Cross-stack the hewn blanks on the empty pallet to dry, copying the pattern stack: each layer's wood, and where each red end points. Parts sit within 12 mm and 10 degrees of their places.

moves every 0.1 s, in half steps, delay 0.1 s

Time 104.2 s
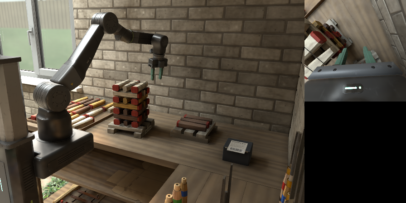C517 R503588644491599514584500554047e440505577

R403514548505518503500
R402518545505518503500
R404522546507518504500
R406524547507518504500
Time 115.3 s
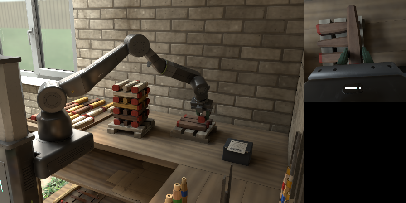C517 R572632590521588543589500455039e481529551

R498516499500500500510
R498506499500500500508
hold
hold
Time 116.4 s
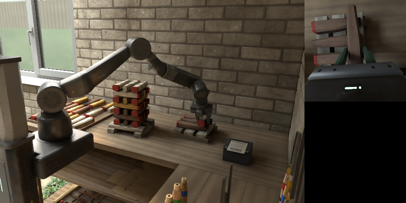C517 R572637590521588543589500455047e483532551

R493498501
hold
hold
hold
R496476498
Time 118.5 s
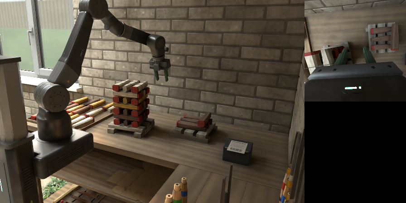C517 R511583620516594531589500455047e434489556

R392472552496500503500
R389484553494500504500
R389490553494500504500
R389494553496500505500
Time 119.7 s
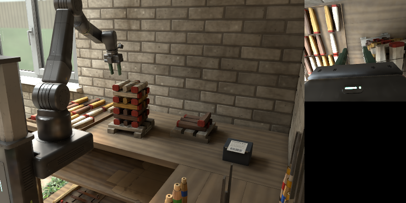C517 R440584655510598519589500455047e403485566

R404556546494500504500
R406560545496500505500
R407562544496500503500
R407562544496500503500
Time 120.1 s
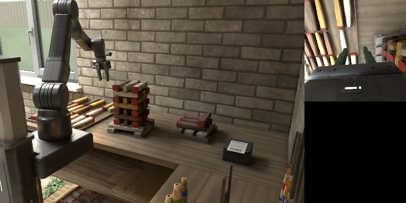C517 R419597665507599514589500455047e396491578

R407562544496500505500
R409562544496500505500
R409562544496500505500
R409562544496500505500
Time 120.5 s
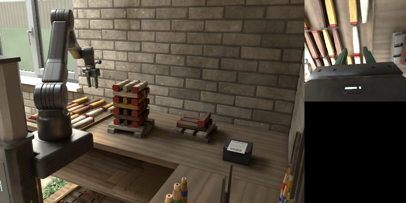C517 R398612676505599510589500455047e387502591

R409562544496500503500
R409562544496500503500
R407562544496500505500
R408564542494500504500
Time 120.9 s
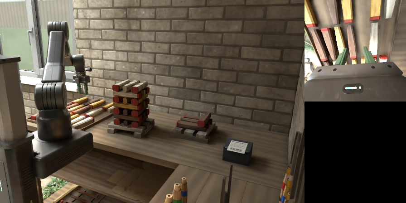C517 R378626686503600506589500455047e376516602

R410562543496498505500
R414560543496500505500
R422554537496500503500
R438542527496500503500
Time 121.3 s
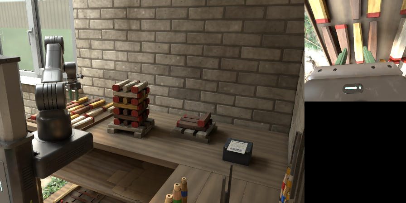C517 R358640696501600501589500455047e366535612

R457526519
R479512510
hold
hold
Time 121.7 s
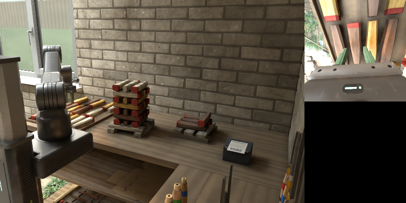C517 R350646699500600500589500455047e360548615

hold
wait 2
R504496497
hold
R504498497
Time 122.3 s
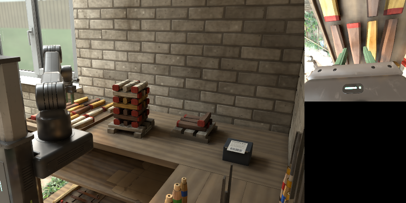C517 R351645699500600500589500455047e361548615

hold
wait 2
R502516496
R502534496
R499544497
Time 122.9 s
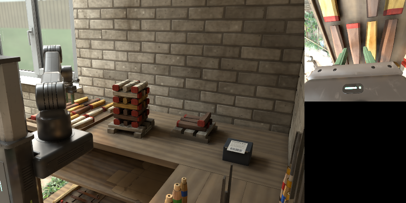C517 R351647699500600500589500455047e361548616

R499540497
R501532498
R501516498
R502506496
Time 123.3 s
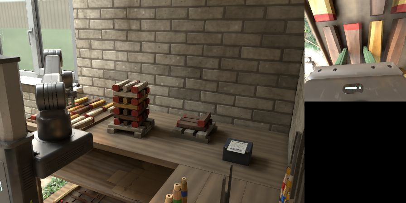C517 R351656699500600500589500455047e360554617

hold
R501498498
R501498498500500500479
hold
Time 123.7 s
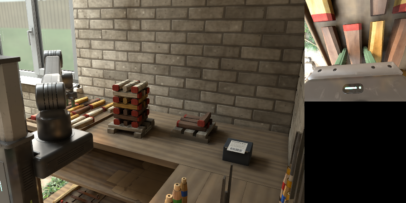C517 R351657699500600500589500455047e360555617

hold
hold
hold
hold
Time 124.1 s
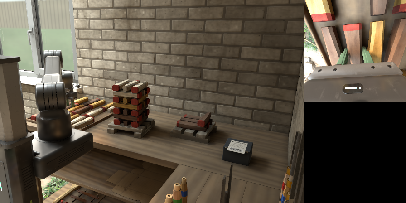C517 R351657699500600500589500455039e360555617

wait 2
R499476497
R501452498
R506424496
R516408490
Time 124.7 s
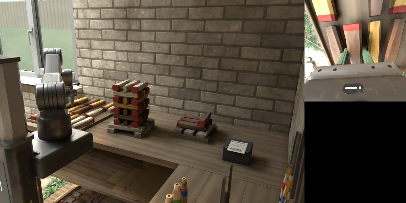C517 R351651699500600500589500455039e360552616

R538404481
R561414472
R575424466
R583432463
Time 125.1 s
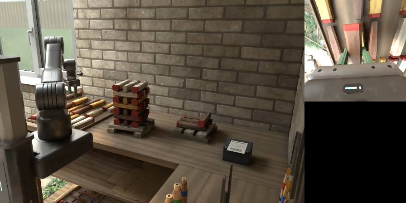C517 R361631695500600500589500455039e366535612

R588438461
R589442459
R589442459
R591444460
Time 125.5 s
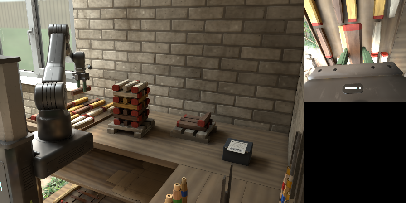C517 R380618687500600500589500455039e376519605

R592446458
R592446458
R592446458
R592446458
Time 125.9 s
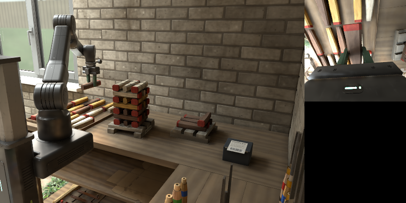C517 R400607678500600500589500455039e387508597

R592446458
R592448458
R594448459
R593448461
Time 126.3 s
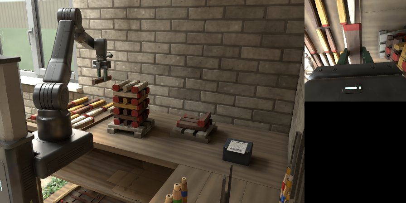C517 R420596670500600500589500455039e397500589

R592448458
R592450458
R595452457
R597458456
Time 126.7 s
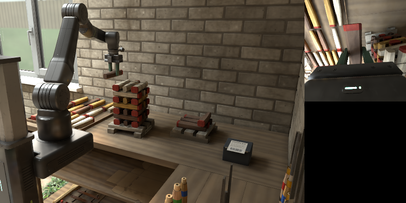C517 R441585661500600500589500455039e405495582

R597464456
R598470455
R600480456
R601488454
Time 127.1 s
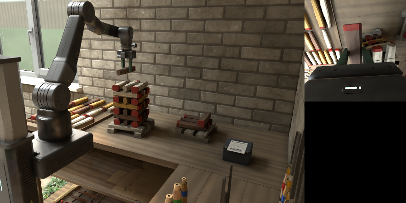C517 R463578652500600500589500455039e414493577

R602492452
R602494452
R601498454
R601502454
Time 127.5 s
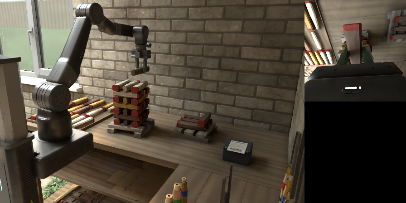C517 R485577642500600500589500455039e425495574

R599508453
R599516453
R595530456
R590544457
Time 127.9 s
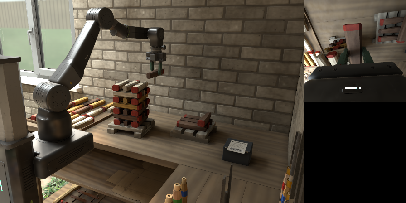C517 R508580632500600500589500455039e437500574

R585554459
R582558460
R579562461
R577566462
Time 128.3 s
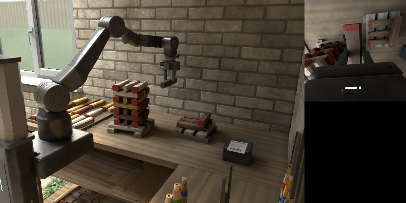C517 R527592624500600500589500455039e450509574

R574568463
R574568463
R575568461
R574568463
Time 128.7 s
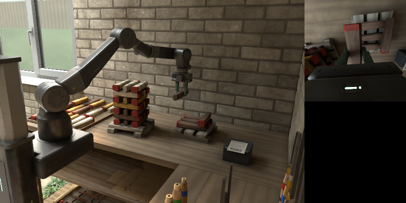C517 R544608616500600500589500455039e463523574

R570566466
R565562467
R553548473
R536532482
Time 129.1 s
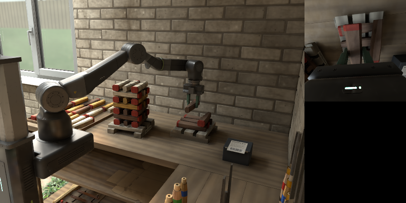C517 R560623608499600500589501455039e476540573

R515514492
R502502496500498500500
hold
hold
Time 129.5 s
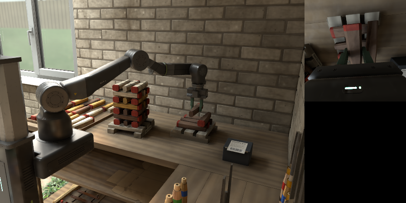C517 R564626607500600500590500456039e479548572

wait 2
R494496499
hold
R494496499
hold
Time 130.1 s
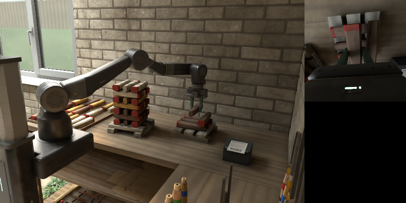C517 R563626607499600500590501456039e479547572

hold
R497516501
R497534501
R497544501
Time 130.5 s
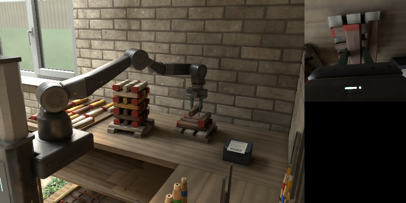C517 R563629607499600500590501456039e480550573

R498540499
R498532499
R498518499501500498510
R496506498501500498508
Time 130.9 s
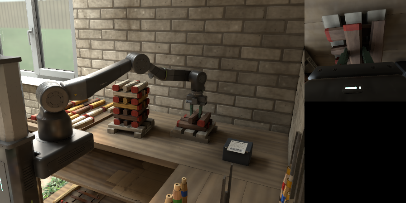C517 R564637607500600500590500456039e480553573

hold
hold
hold
hold
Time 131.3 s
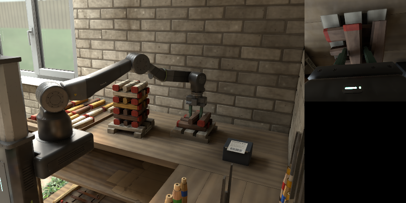C517 R563638607500600500590500456047e480553573

hold
hold
R497476501
R496454500
R489432504
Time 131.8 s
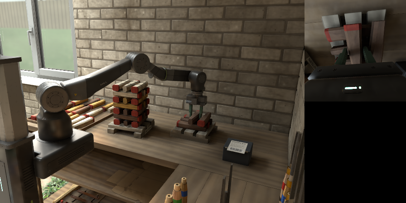C517 R563635607500600500590500456047e480552573

R477424511
R454430526
R429446541
R413462551
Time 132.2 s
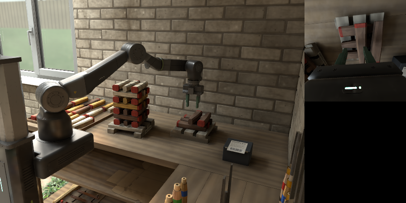C517 R556620611500600501590500456047e475540573

R406474554
R406480556
R404484555
R404488555
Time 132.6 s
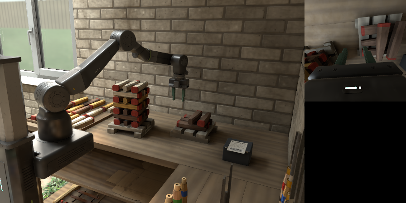C517 R536615623500600500590500456047e463526578

R402488554
R402490554
R401490552
R400492549
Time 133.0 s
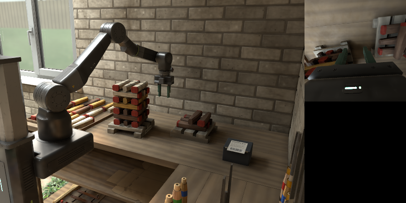C517 R515613635500600500590500456047e450517582

R400492549
R400494549
R399494546
R398496544
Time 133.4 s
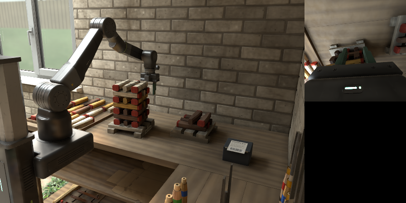C517 R493612646500600500590500456047e438511586

R397496541
R397500541
R397502541
R396506538
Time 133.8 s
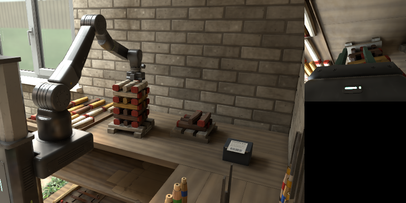C517 R471612656500600500590500455047e425507589

R397512536
R399520533
R399526533
R398532530
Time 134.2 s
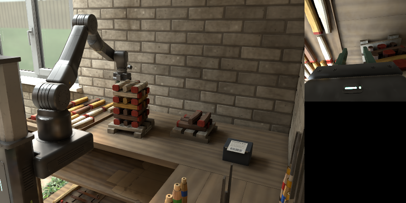C517 R448616664501600500590500455047e414507593

R400536527
R401536525
R400536522
R400538522
